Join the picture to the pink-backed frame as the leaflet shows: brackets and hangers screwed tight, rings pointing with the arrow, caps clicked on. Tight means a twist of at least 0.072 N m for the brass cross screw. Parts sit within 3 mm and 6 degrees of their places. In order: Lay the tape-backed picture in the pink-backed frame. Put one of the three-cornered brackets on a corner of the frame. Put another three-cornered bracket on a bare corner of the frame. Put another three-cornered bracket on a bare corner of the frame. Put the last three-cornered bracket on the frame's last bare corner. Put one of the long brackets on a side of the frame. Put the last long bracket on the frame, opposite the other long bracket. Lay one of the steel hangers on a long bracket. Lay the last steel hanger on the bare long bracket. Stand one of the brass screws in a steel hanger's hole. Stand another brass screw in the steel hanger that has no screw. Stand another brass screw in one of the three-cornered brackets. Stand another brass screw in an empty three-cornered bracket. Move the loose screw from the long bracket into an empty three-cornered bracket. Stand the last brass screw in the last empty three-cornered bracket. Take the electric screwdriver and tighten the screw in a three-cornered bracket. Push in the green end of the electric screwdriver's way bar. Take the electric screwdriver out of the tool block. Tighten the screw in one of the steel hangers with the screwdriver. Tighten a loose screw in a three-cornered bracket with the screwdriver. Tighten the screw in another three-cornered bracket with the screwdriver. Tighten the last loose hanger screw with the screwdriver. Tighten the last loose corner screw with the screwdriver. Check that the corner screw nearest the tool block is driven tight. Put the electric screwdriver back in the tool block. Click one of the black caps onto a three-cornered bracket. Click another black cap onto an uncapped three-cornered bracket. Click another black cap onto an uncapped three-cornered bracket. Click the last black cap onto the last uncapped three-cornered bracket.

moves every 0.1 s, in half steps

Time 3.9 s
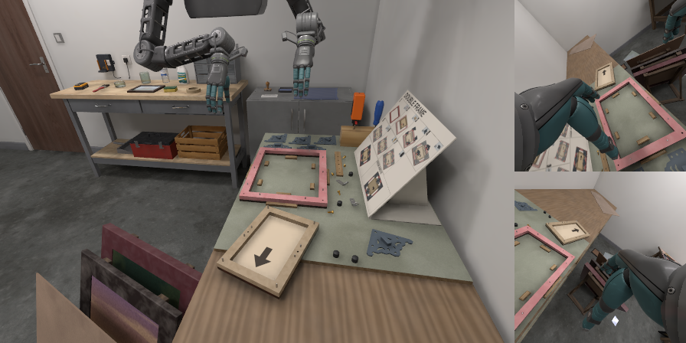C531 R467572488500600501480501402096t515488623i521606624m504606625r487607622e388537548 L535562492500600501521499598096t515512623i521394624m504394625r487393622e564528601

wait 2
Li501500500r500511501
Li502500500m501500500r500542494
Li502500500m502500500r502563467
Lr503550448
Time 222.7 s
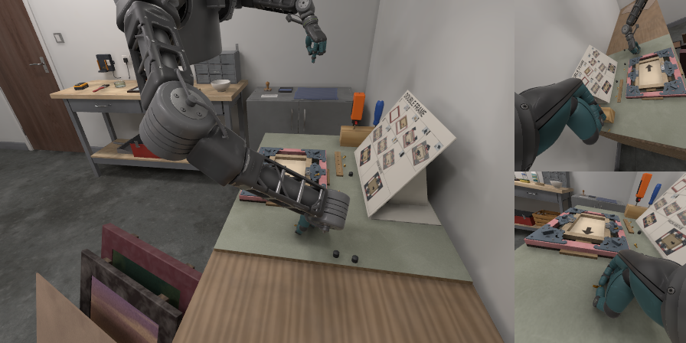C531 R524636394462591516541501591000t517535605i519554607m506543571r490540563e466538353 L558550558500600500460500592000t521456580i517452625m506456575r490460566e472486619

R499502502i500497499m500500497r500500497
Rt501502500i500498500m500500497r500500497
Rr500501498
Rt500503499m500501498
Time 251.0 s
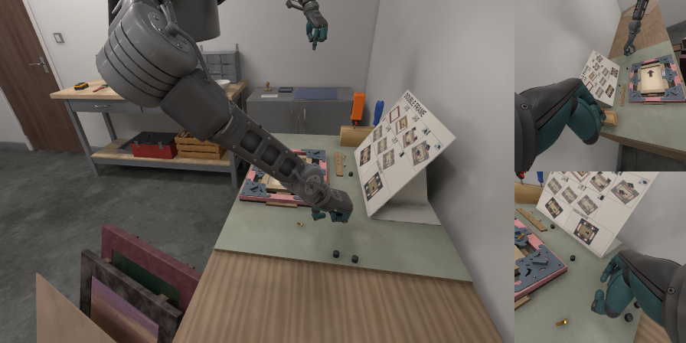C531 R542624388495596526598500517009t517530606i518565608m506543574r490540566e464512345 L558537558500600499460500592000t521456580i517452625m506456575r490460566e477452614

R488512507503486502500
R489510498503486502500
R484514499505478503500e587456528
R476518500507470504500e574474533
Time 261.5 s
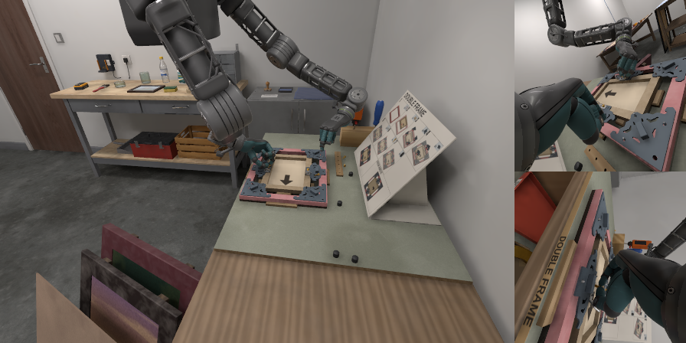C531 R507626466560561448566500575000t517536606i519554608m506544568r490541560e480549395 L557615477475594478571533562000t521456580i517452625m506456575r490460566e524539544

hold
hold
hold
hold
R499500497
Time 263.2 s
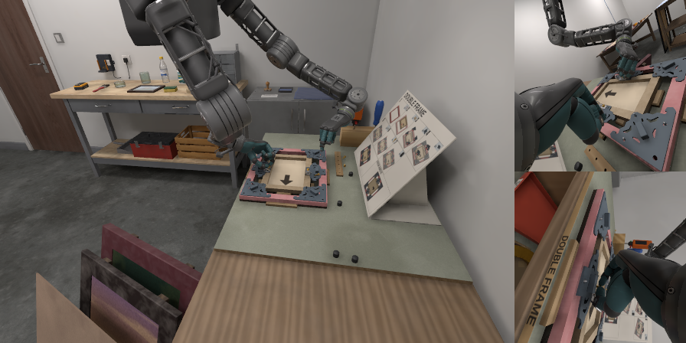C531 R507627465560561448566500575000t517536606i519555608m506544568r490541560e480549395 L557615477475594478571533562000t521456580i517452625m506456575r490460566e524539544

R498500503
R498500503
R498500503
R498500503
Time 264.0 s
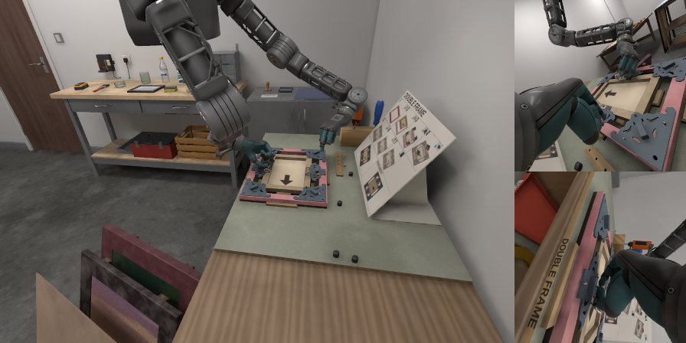C531 R506627466560561448566500575000t517536606i519555608m506544568r490541560e479549396 L557615477475594478571533562000t521456580i517452625m506456575r490460566e524539544

hold
Rt500501499i500499500 L501474513500494500500
Rt501500500i500499500 L499448526501488498500
Rt500498500i500502500 L500430546505480496500e479492609
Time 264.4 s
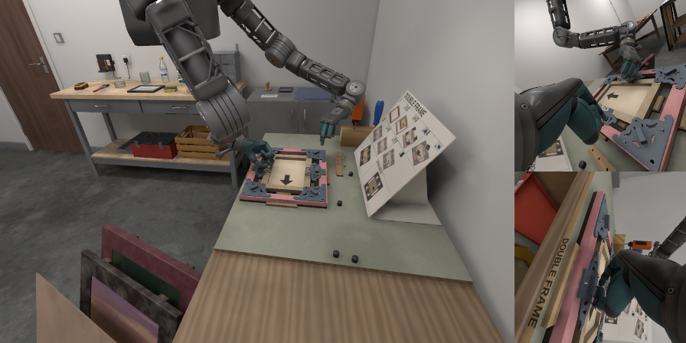C531 R506627466560561448566500575000t518535606i519555609m506544568r490541560e479549396 L557609481477595478568532567000t521456580i517452625m506456575r490460566e522539551

Rt500495500i500505499 L498422557505472496500e472482619
Ri499507499m500500501r500500501 L499418565505466496500
R500498500t500499500i499505500m500499503r500499503 L498420571505464496500
R500488500m500499505r500499505 L499424572508464496500
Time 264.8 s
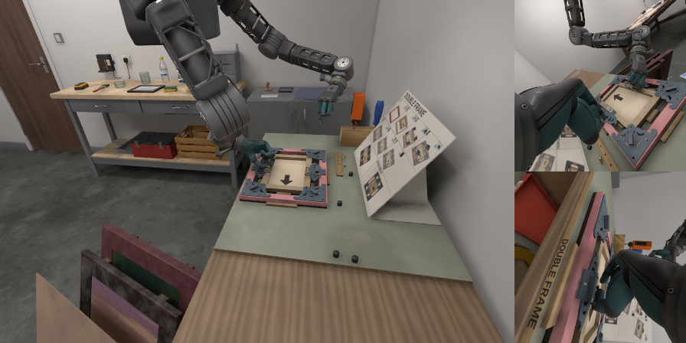C531 R506626466560561448566500575005t517532606i518561608m506543570r490541562e479549396 L557592494486597479551525582000t521456580i517452625m506456575r490460566e515534576

R500476500m500500502 L500424575508464496500
R500466500m500500502r500500503 L500426575507464497500
R500464500m500500502e512490489 L499428577507464497500
R500474500m500500502 L500430578508464498500
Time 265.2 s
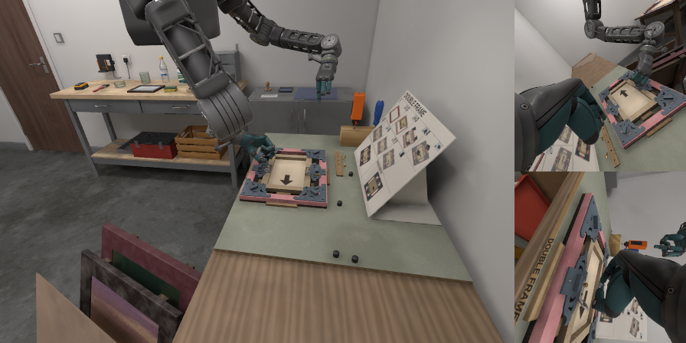C531 R506620466560561448566500575005t518533606i518562608m506543573r490540565e481548394 L557576510494598482528519594000t521456580i517452625m506456575r490460566e506522596

Rm500500502r500500501 L501428580508464498500
L501430580508464498500
L499430579510464500500
L502432579509464501500
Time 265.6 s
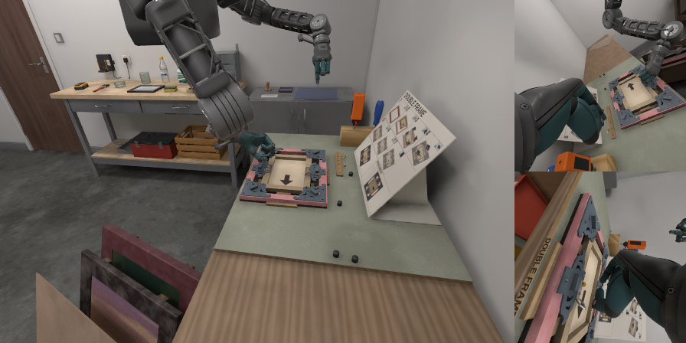C531 R506619466560561448566500575004t518533606i518562608m507543574r490540566e481547393 L558562527499599489503511599000t521456580i517452625m506456575r490460566e496502611

L501432580509464501500
L503432582509466501500
L503432582509466501500e459338506
L503432582509466501500e450362495
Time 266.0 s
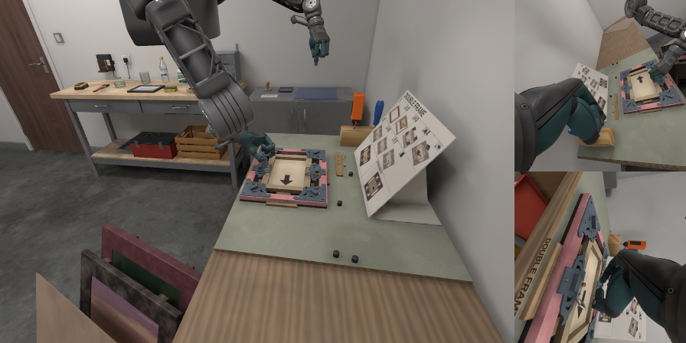C531 R506619466560561448566500575004t518533606i518562608m507543574r490540566e481548393 L558548544500600495477505597000t521456580i517452625m506456575r490460566e489470616

L501434580508466503500
L501444570506474502500
L502456557503482502500
R500500500 L499474533
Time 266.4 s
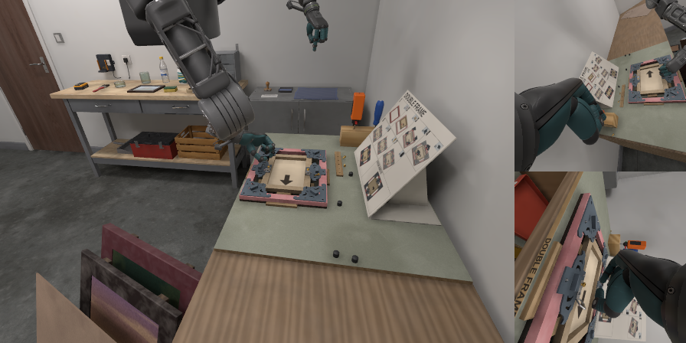C531 R506619466560561448566500575004t518533606i518562608m507543574r490540566e481547393 L559537557500600499461501592000t521456580i517452625m506456575r490460566e479452614

L501490513502496501500
L500500500
hold
hold
hold
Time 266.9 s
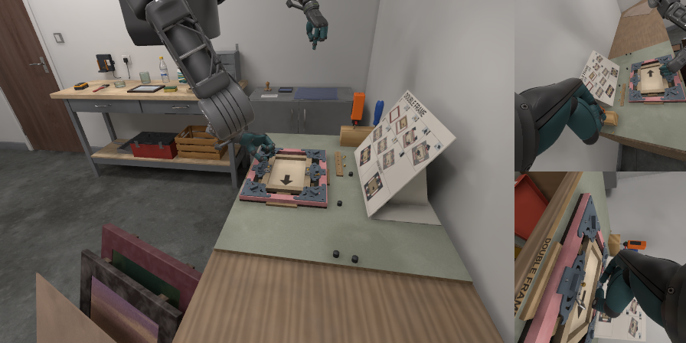C531 R506619466560561448566500575004t518533606i518562608m507543574r490540566e481548394 L559536558499600499460500592000t521456580i517452625m506456575r490460566e478451614

B500502503
B500508513
B500516528
B501525543
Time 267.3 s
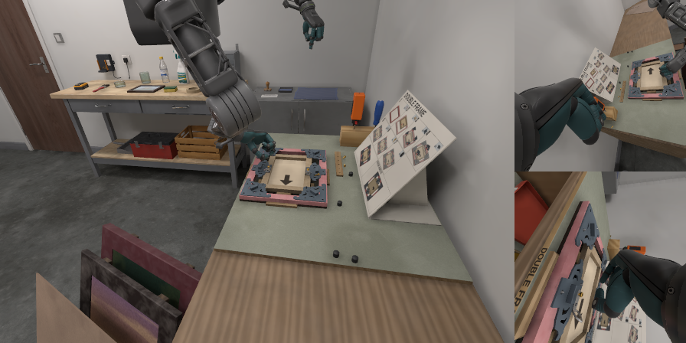C531 R508619473563561451562500579004t518533606i518562608m507543574r490540566e485548398 L555537568500600499456500590000t521456580i517452625m506456575r490460566e473451618

B502532556
B503539566
B504543572
B507544575
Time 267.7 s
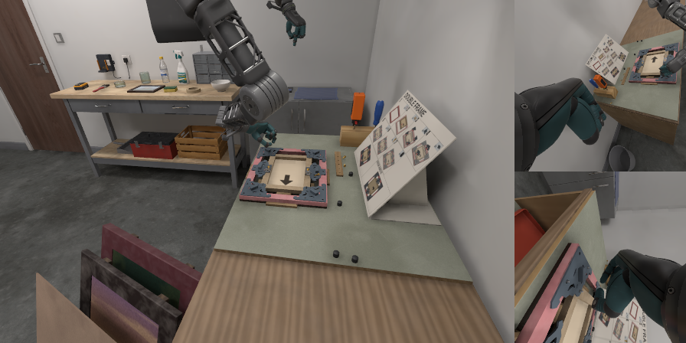C531 R512619502571561464545500589004t518533606i518562608m507543574r490540566e503548421 L540536603500600499439500579000t521456580i517452625m506456575r490460566e451451635

B510543576
B512541573
B512537566
B512531556
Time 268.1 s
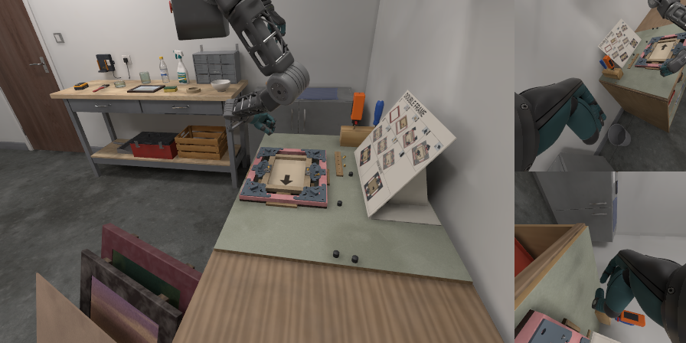C531 R514619531577561479527500596004t518533606i518562608m507543574r490540566e521548451 L521536637500600499424500566000t521456580i517452625m506456575r490460566e426451650

B511523545
B508515531
B504508515
hold
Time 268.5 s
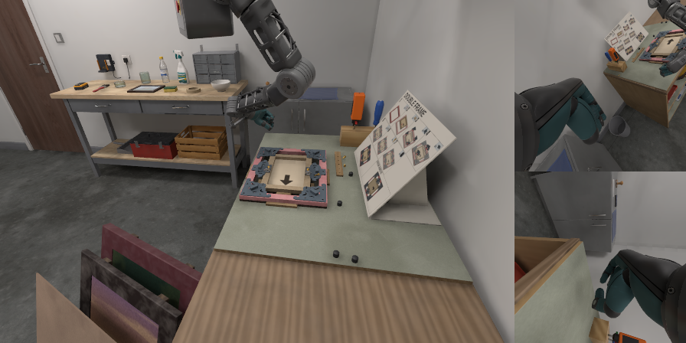C531 R514619542578561485519500598004t518533606i518562608m507543574r490540566e529548466 L513536648500600499420500560000t521456580i517452625m506456575r490460566e415451655

hold
hold
hold
hold
hold
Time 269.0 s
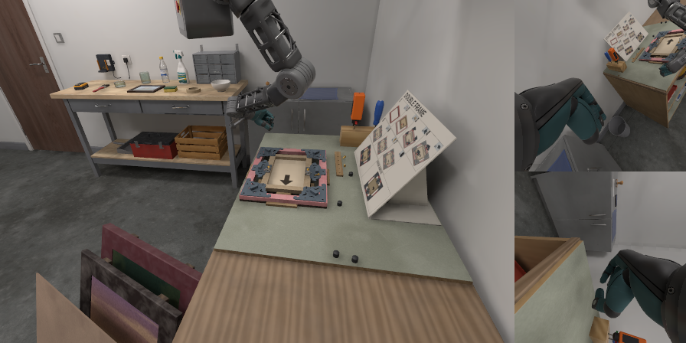C531 R514619542578561485519500598004t518533606i518562608m507543574r490540566e528548466 L513536647500600499420500560000t521456580i517452625m506456575r490460566e415451655

R519494511501506503500t500497501i500502500
R540488523503514507500t500494501i500505500
R559486528503522509500t500495500
R565488525504530512500e512492508
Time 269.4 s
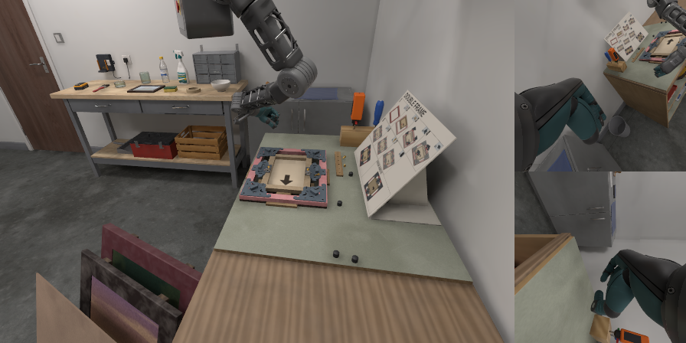C531 R521617545574564479528500596011t517528607i518566608m506543574r490540566e530547467 L513536647500600499420500560000t521456580i517452625m506456575r490460566e415451655

R566490521506534516500e512492508
R567490519508534517500
R568494514507534514500
R569494513508534513500
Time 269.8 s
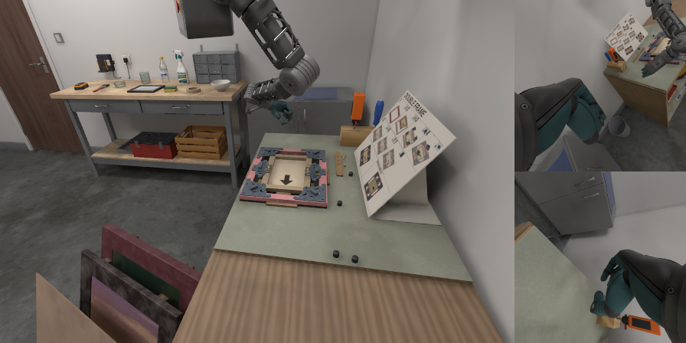C531 R534616548559573465551500586012t518527606i518567608m506543574r490540566e531546468 L513536647500600499420500560000t521456580i517452625m506456575r490460566e415451655

R567496512510536514500i499500500
R566496509511536512500e506494509
R568498507511534512500
R569498508512534511500
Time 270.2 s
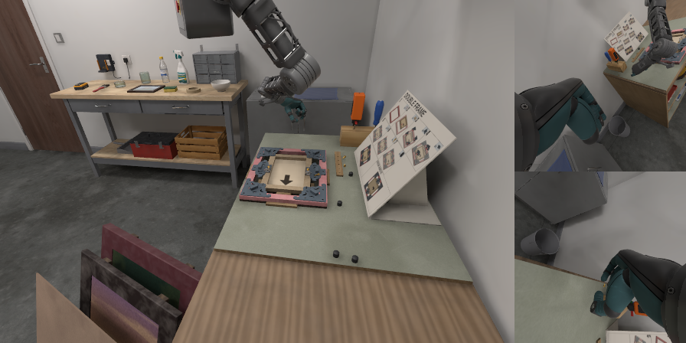C531 R548616550542580458571500571012t518527606i517567608m506543574r490540566e532545470 L513536647500600499420500560000t521456580i517452625m506456575r490460566e415451655

R568500507514534512500
R567502504515534510500
R567502502514534507500
R568504500514534507500e507494514
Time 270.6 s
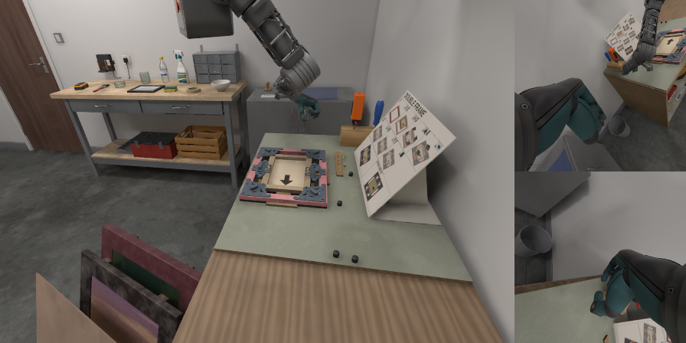C531 R561616551525587458586500551012t518527606i517567608m506543574r490540566e532545472 L513536647500600499420500560000t521456580i517452625m506456575r490460566e415451655

R567504502516534508500e508492517
R569504498515536506500e506494519
R567506497517536504500
R565508496517534504500
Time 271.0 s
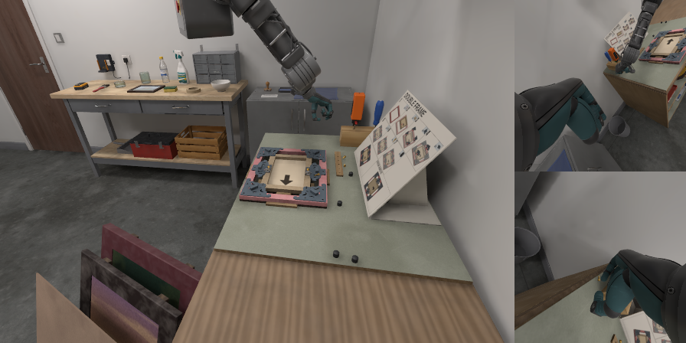C531 R574618551510592463596500527012t518527606i517567608m506543574r490540566e534543476 L513537647500600499420500560000t521456580i517452625m506456575r490460566e415451655

R565510496518534502500
R565514493518534502500
R562516491516534501500
R561520486517534500500
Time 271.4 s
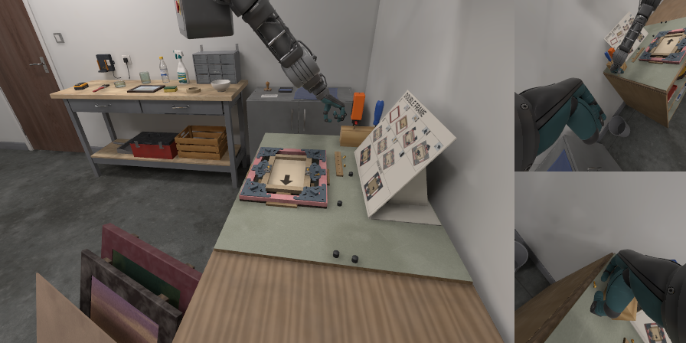C531 R588621550500596473600500502012t518527606i517567608m506543574r490540566e534542481 L513536647500600499420500560000t521456580i517452625m506456575r490460566e415451655

R553528483517534497500
R543536476516532498500
R526538476513526499500
R511536476509518497500
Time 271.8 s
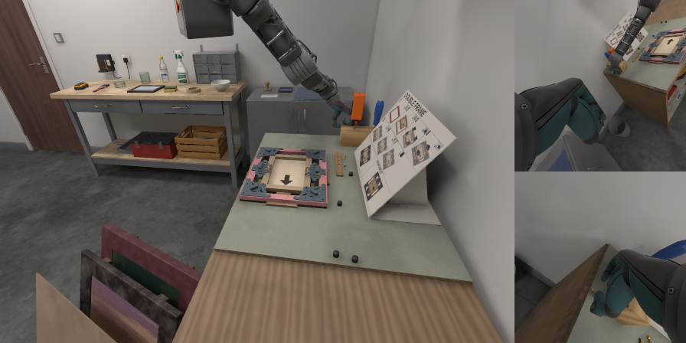C531 R596627546496599484598501480012t518527606i517567608m506543574r490540566e533542485 L513536647500600499420500560000t521456580i517452625m506456575r490460566e415451655

R501524484504510498500
hold
hold
hold
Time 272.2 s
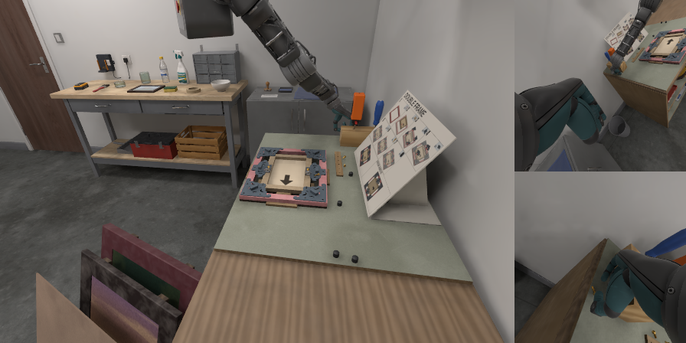C531 R597630544496599486597500476012t518527606i517567608m506543574r490540566e532542486 L513536647500600499420500560000t521456580i517452625m506456575r490460566e415451655

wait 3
R500502500
R499506502
R499508502
R497510501
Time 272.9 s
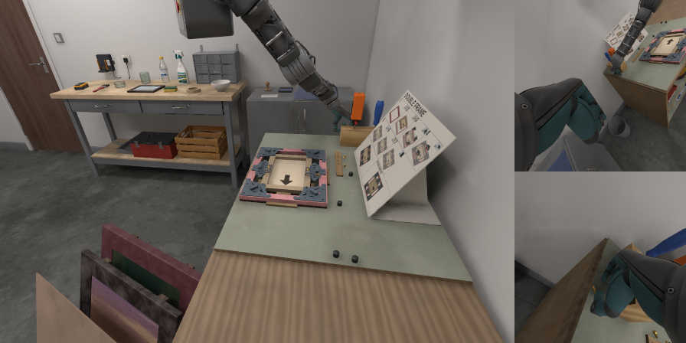C531 R596631544496599486597500476012t518527606i517567608m506543574r490540566e532542487 L513536647500600499420500560000t521456580i517452625m506456575r490460566e415451655

R498510499
R498512499
R499510502
R499510502
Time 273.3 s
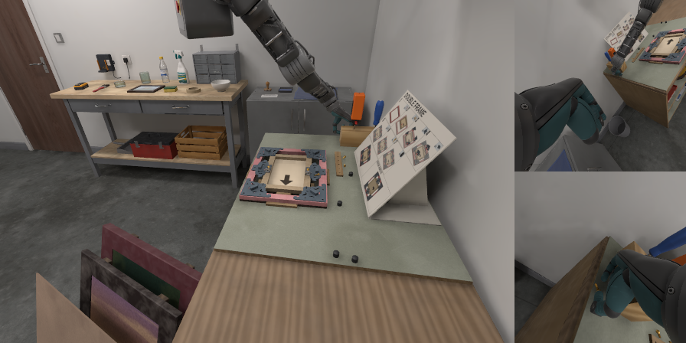C531 R596634544496599486597500476012t518527606i517567608m506543574r490540566e531542488 L513536647500600499420500560000t521456580i517452625m506456575r490460566e415451655

R500508500
R500508500
R500510500
R500510500
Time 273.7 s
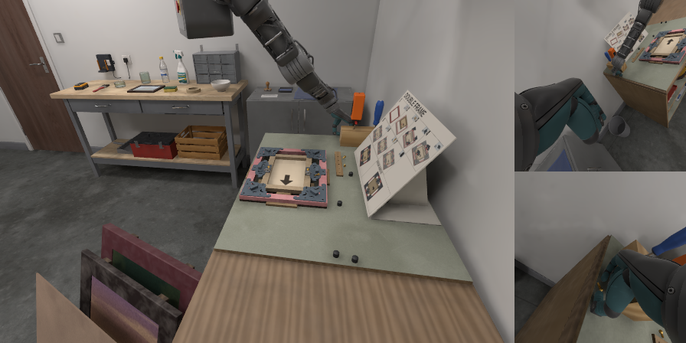C531 R596636544496599486597500476012t518527606i517567608m506543574r490540566e531542490 L513536647500600499420500560000t521456580i517452625m506456575r490460566e415451655

R500508500
R500500500i500501500
R497498501
hold
